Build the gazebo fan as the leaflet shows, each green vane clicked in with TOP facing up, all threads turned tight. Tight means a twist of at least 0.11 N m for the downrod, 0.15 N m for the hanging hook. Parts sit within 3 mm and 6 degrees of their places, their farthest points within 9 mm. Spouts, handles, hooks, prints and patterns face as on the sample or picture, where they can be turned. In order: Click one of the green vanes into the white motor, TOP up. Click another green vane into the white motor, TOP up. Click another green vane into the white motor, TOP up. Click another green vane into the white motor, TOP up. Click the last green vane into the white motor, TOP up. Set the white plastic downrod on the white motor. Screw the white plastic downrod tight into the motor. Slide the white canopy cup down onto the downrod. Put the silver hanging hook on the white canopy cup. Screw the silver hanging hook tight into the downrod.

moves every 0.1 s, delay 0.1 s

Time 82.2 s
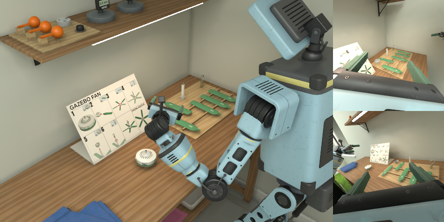C535 R627701621401510507507499600110e727735568 L504694550520510597595524478110e549736471

hold
B501502504
B502506513
B504512526
B506519539
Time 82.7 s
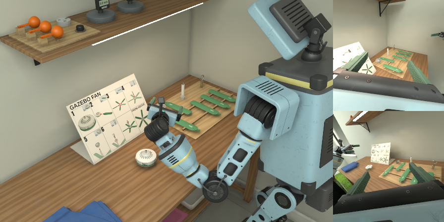C535 R621701620401510503503499600110e722735571 L501694544516510598595524482110e548736466

B507525551
B508529560
B509532567
B510535573
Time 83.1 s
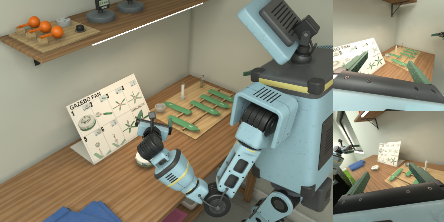C535 R593701610401510486486499599110e701735580 L488694515499510599597524499110e548736447

B510536576
B510536576
B510535573
B509533569
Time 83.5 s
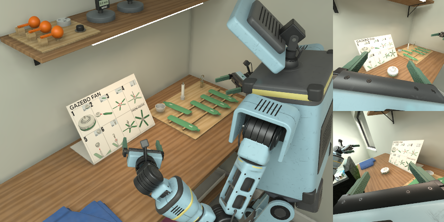C535 R559701591407510464464499593110e671735586 L478694475477510597595524520110e552736422

B508529562
B507525552
B506519541
B504514530
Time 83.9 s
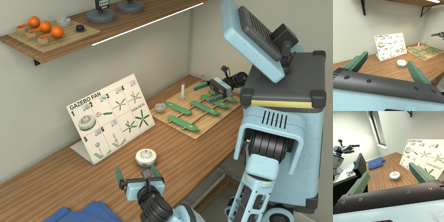C535 R538701573414510450449499586110e650735586 L477694445461510592590524535110e559736405

B503508517
hold
hold
hold
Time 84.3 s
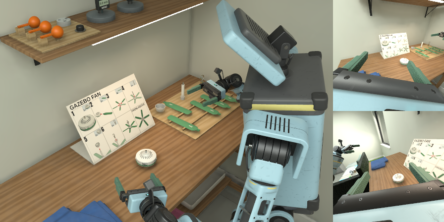C535 R534701570416510447447499585110e646735586 L477694440459510590589524538110e560736402

hold
hold
hold
hold
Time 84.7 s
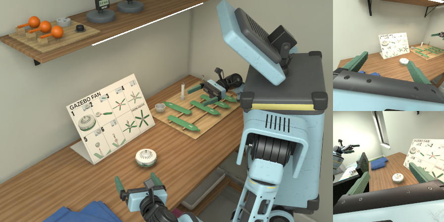C535 R534701570416510447447499585110e646735586 L477694440459510590589524538110e560736402

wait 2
L498501501
L496503503500499500500
L493504505499499500500
L491506506499498500500
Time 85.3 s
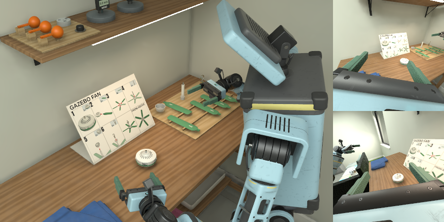C535 R534701570416510447447499585110e646735586 L476695441458510590589524539110e559736403

L488508508499497500500
L485511511498497500500
L482512514497497500500
L480514516497496500500
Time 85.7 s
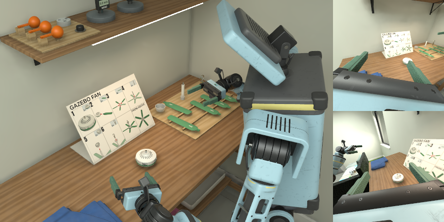C535 R534701570416510447447499585110e646735586 L470698445455513588588525541110e557736405

L479517519496496501500
L478518521495496501500
L478519524494495502500e493500508
L477521527493495503500e493500508
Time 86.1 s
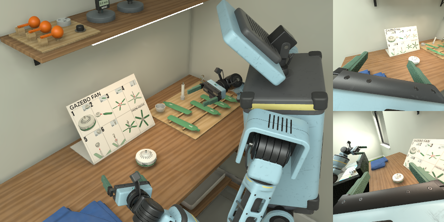C535 R534701570416510447447499585110e646735586 L461705454450518585585529545110e554737410

L477522530491496504500e491501511
L478522532490496505500e490501513
L479522535489496507500e490501514
L481521538488497508500e490500515
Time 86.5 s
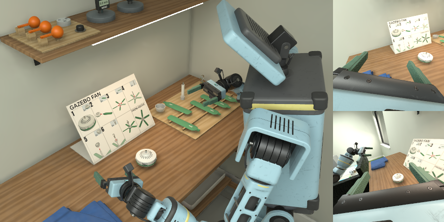C535 R534701570416510447447499585110e646735586 L451715467443525578580540545110e550737415

L483520541487498510500e489500516
L485518544486499512500e489499516
L488518547485500514500e489499517
L491513550485501517500e489498517
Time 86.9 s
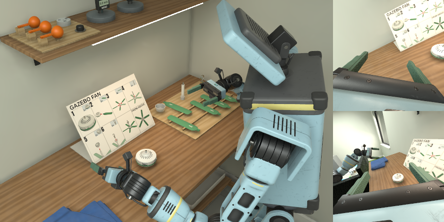C535 R534701570416510447447499585110e646735586 L443723485437530571570561537110e545737422

L496511552484503519500e489498517
L500506555483504522500e489497518
L504500558482506526500e488496519
L508493559482508530500e487494518
